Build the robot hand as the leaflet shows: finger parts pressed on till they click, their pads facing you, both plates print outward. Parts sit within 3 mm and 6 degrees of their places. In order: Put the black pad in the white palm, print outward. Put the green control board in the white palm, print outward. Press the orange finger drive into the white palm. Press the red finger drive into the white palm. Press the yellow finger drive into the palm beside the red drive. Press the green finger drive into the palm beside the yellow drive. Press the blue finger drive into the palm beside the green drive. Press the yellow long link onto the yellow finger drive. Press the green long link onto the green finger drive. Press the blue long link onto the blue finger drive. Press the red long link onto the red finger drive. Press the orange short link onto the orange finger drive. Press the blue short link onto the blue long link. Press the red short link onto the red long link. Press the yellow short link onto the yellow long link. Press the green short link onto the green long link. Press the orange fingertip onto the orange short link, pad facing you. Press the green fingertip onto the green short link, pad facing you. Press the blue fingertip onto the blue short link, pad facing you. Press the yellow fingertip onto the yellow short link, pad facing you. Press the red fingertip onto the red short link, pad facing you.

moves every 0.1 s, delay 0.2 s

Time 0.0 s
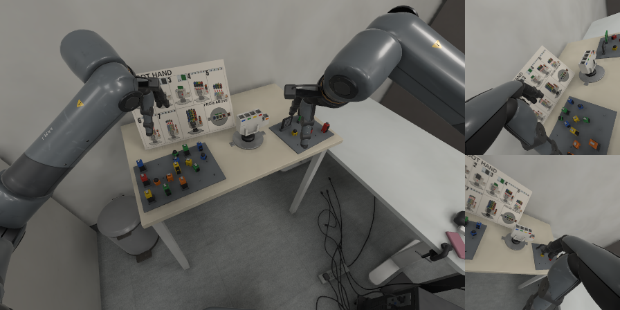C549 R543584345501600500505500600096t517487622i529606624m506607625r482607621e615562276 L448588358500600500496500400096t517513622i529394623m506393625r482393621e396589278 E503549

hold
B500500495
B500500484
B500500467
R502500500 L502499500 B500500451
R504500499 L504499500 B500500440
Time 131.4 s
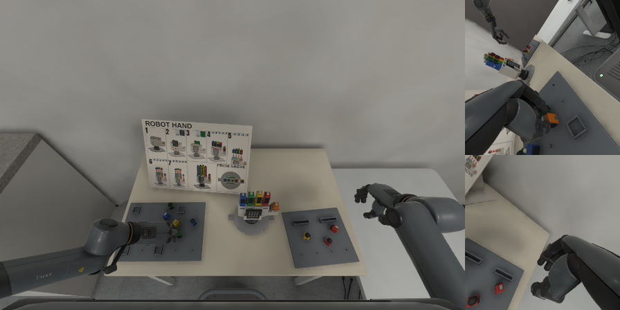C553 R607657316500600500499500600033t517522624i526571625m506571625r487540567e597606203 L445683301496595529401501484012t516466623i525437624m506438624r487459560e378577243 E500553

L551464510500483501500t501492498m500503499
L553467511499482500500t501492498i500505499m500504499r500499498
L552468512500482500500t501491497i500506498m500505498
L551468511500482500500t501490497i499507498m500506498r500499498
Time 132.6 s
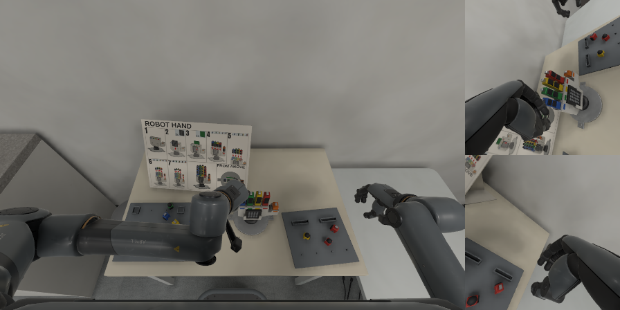C553 R606657316500600500499500600033t517522624i526571625m506571625r487540567e596606203 L499647313478596519433500426009t517465624i525440625m506440624r487459564e403598274 E500553

hold
hold
hold
Lt499502500i500496501m500501499
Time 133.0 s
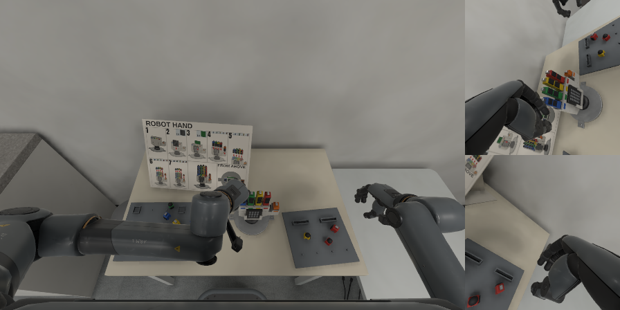C553 R607657316500600500499500600033t517522624i526571625m506571625r487540567e597606203 L499647314479596520433500426010t517467624i525440625m506440624r487460567e404598275 E500553

Lt499514502i501484503m500510490
Lt499530502i503469502m500518473
Lt500537499i503464499m500514464
Lt501530497i502473497m500505465
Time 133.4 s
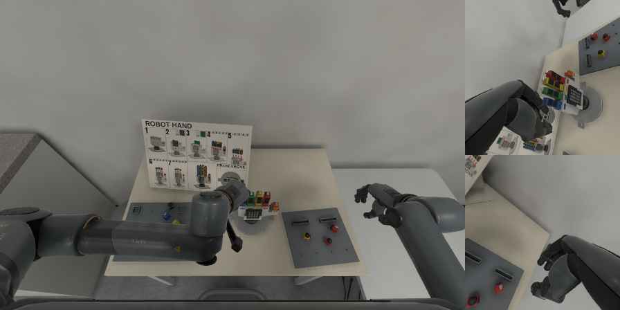C553 R607657316500600500499500600033t517522624i526571625m506571625r487540567e597606204 L499647314479596520433500426034t516486627i527417628m506455606r487460567e404598275 E500553

Lt501520495i502484496m500500479
Li502482495m500500490
L503499502i502481494m500500495
Li502479493
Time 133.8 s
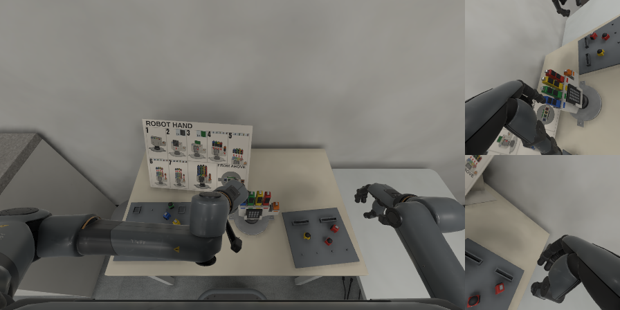C553 R607657317500600500499500600033t517522624i526571625m506571625r487540567e597606204 L499647313478596520433500426063t517511622i528408627m506457578r487460567e404598275 E500553

Lt500496501i502484495
L504499504501499500500t500488502i501495497
L503498506502497500500t500483502i500502498
L499503507504495501500t500485501i500503498
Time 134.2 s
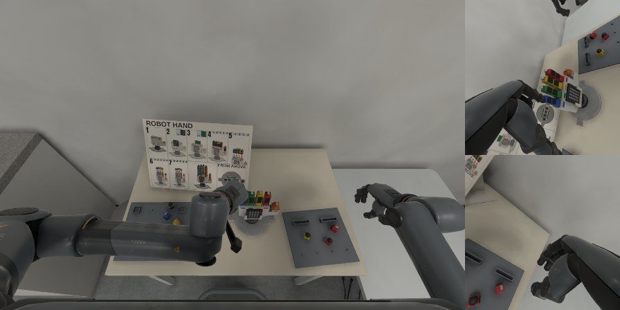C553 R607657317500600500499500600033t517522624i526571625m506571625r487540567e597606204 L499647313478596520433500426060t517508623i528408627m506456575r487460567e404598275 E500553

L493511506505493502500t500488500i500506499
L486519505505490504500t500489500i499509500
L486521505506489504500t500489500i499511500
L485521505507488505500t500490500i499511500
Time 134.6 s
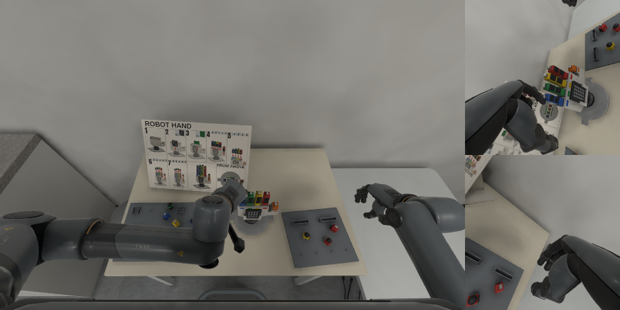C553 R607657317500600500499500600033t517522624i526571625m506571625r487540567e596606204 L496651316473593523441503419038t517491624i527415625m506456575r487460567e405601273 E500553

R500500500 L485522505507487506500t500500499i500501500
L485523505506487506500t500505500i500502500e511510496
L485523506506487506500t499500500i500503500
R500500500 L484523507506487507500t500497500
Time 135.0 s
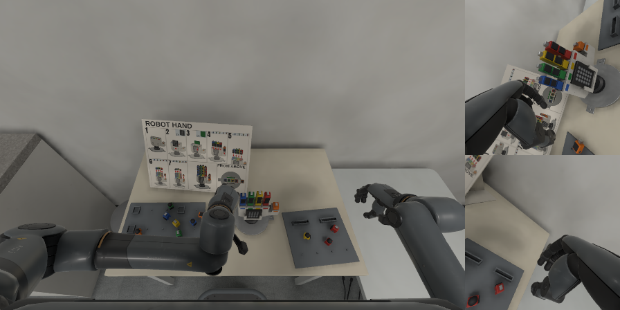C553 R607657317500600500499500600033t517522624i526571625m506571625r487540567e597606204 L489660318461588526457507410030t517486623i526423625m506456575r487460567e409606270 E500553

L484524506506487507500t500495500
L484523506506487507500t500498500i500503499
L484523506505487508500t500494499i499507498m500500499r500500499
L485523506504487508500t500498500i500500499m500499500r500499500e519509500
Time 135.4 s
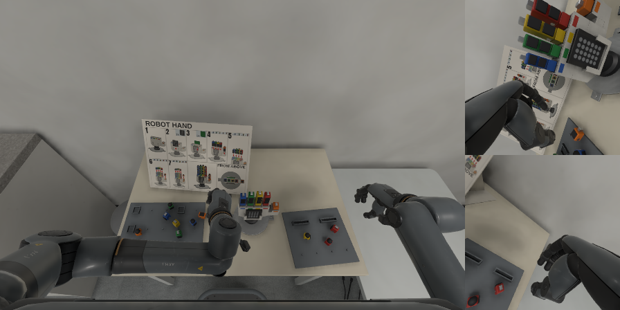C553 R607657316500600500499500600033t517522624i526571625m506571625r487540567e597606203 L481670321447581524475512404024t517483624i526427625m506456575r487460567e415611267 E500553

L485522507504487507500t500497500i500502500m500500499r500500499
L488521506503488507500t500500501i500496501m500500501r500500501
L491521504503490507500
L495517503502493504500t500501500
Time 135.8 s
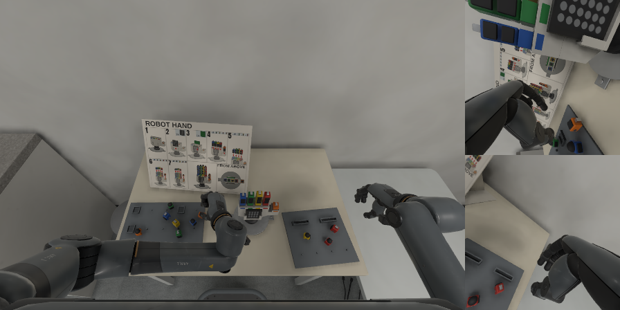C553 R607657316500600500499500600033t517522624i526571625m506571625r487540567e597606203 L474681323432572515494516401021t517480624i526429625m506456575r487460566e424615266 E500553

L499514501
L500509500
L500503499500500500500
hold
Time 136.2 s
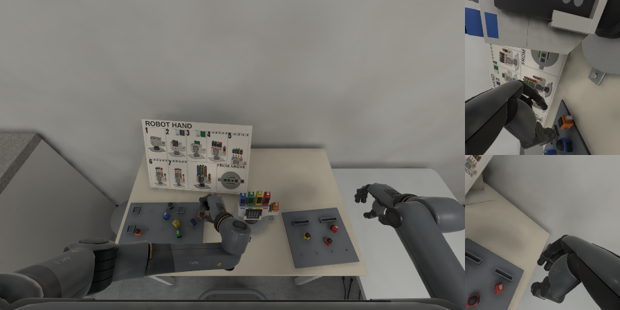C553 R607657316500600500499500600033t517522624i526571625m506571625r487540567e596606203 L473686324430570513498517401022t517480624i526427625m506456575r487460567e429617266 E500553

L500500500
hold
L499504499500501500500
L498510497500502501500
L498514497
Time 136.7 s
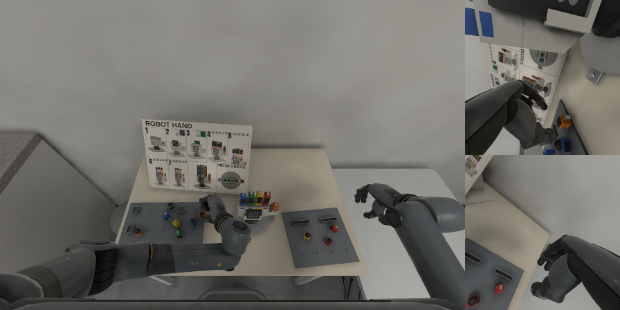C553 R607657316500600500499500600033t517522624i526571625m506571625r487540567e597606203 L473686324430570513498517402022t517480624i526427625m506456575r487460567e430617266 E500553

L500514498
L500513499
L500512500t500498500i500501500
L500509500t500493500i499506500
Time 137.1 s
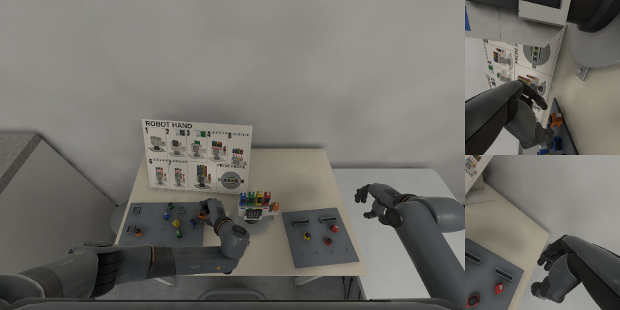C553 R607657316500600500499500600033t517522624i526571625m506571625r487540567e597606203 L472692322429569514497517402022t517480624i526427625m506456575r487460567e432618264 E500553

Lt500488500i499512500
Lt500488500i499512500
Lt500499500i500502500
Lt501495498i500505498m500500498r500500499
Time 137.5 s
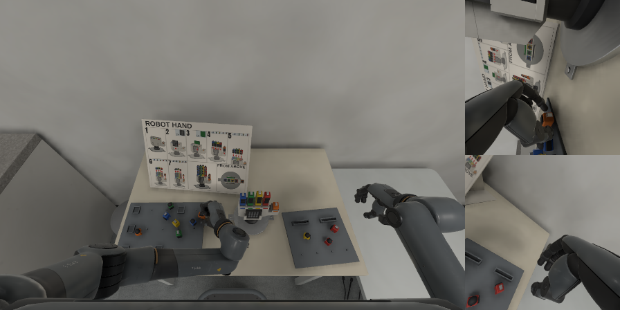C553 R607657316500600500499500600033t517522624i526571625m506571625r487540567e597606203 L472695322429569514497517402010t517472624i525435625m506456575r487460567e433619264 E500553

Lt501491497i499509496m500500497r500500497
Lt501486496i499514495
Li499512496m500500497r500500497
L500491500t502488497m500500497r500500497
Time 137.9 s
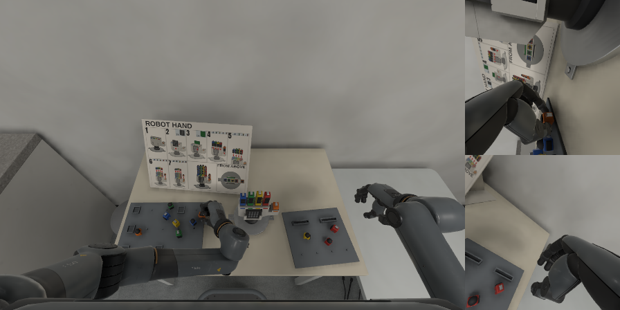C553 R607657316500600500499500600033t517522624i526571625m506571625r487540567e597606203 L472695322430569514497517402005t516469623i525439624m506456573r487460565e433619264 E500553

L500479500t503488497m500500497r500500497e488495505
L500469500499500495500m500500497r500500497e478492505
L500463499497499488500m500500497r500500497e470491500
L508464490496497479500e468493492
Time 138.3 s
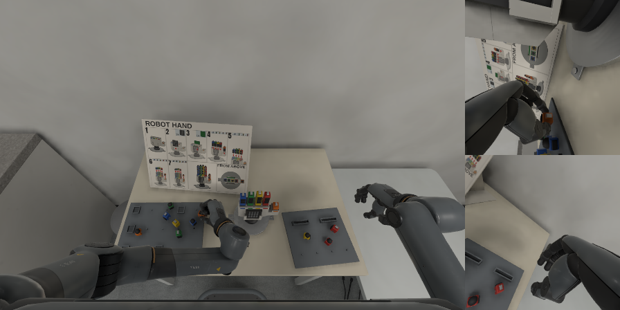C553 R607657316500600500499500600033t517522624i526571625m506571625r487540567e597606203 L472689322430570515497517402004t515468623i525439624m506456570r487460562e428617265 E500553

L519470479494495470500t504489497m500500497r500499497e472497483
L527480472494495465500e477500475
L532490468495495465500e481501471
L533496466495495465500m500499498r500499499
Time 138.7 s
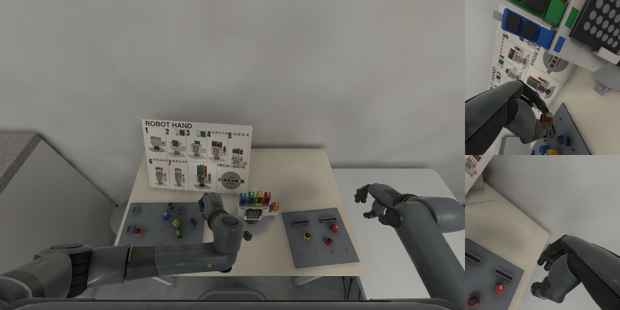C553 R607657316500600500499500600033t517522624i526571625m506571625r487540567e597606203 L479675316460592506506509401004t516468623i525439624m506456566r487459558e415615258 E500553

L533499466495495464500
L532500467496495463500
L532502466498495463500e485496465
L529512470499495463500
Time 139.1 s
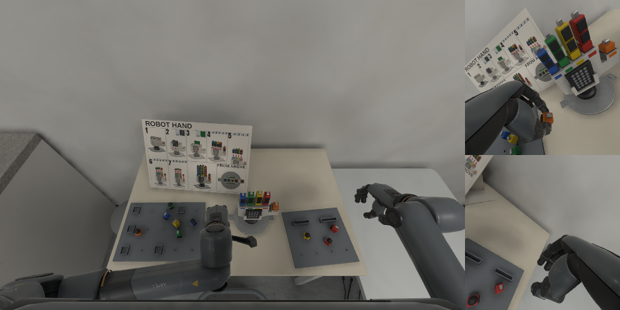C553 R607657316500600500499500600033t517522624i526571625m506571625r487540567e597606203 L497674300520598498516495401005t516468623i525439624m506455564r487458557e408615243 E500553

L524526475499495463500
L514534483499497472500
L504535491499499484500e510505478
L500532497499500492500e513506488
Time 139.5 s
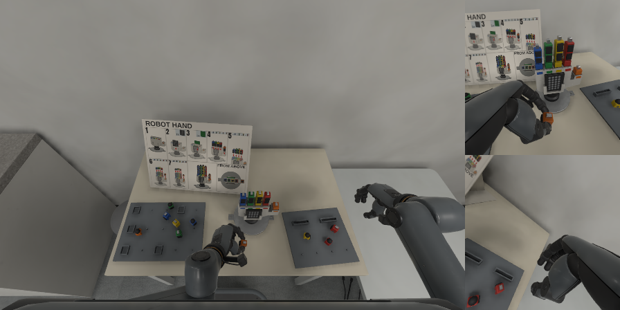C553 R607657317500600500499500600033t517522624i526571625m506571625r487540567e597606204 L509682290564576500518485403005t516468623i525439624m506455564r487458557e407615228 E500553

L499529499e514506492
L499520500e511505495
Le505503498
hold
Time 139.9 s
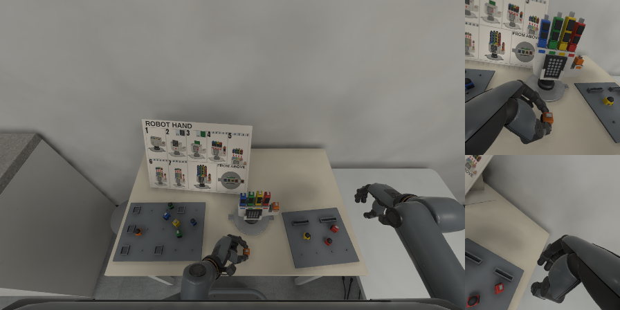C553 R607657316500600500499500600033t517522624i526571625m506571625r487540567e597606203 L509693289570572500517483403005t516468623i525439624m506455564r487458557e412617224 E500553

L500500500
hold
L500501500
L500502500
L500503500
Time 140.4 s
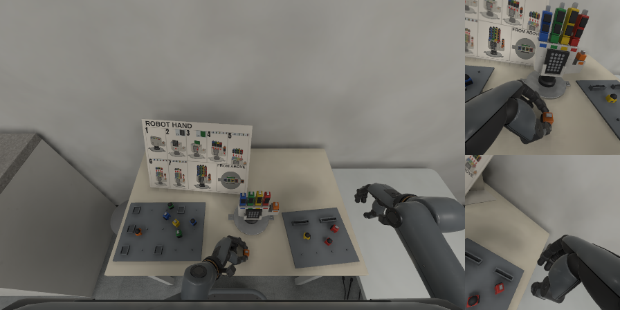C553 R607657316500600500499500600033t517522624i526571625m506571625r487540567e597606203 L509694289570572500517483403005t516468623i525439624m506455564r487458557e413618224 E500553

L500503500
L500503500
L500503500
L499504500
